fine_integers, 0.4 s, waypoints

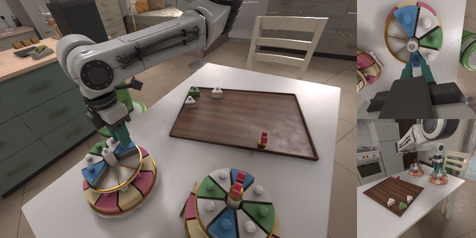R 560 -321 160, 0 0 -100, -100 4 0, 26. Base. Camera 894 -450 484, -50 56 -66, 80 60 -10
55985,-32134,15972,21730,-22649,4,2608,0,0,0

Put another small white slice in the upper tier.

56357,-27067,20343,22327,-22061,20,3408,11,1,0
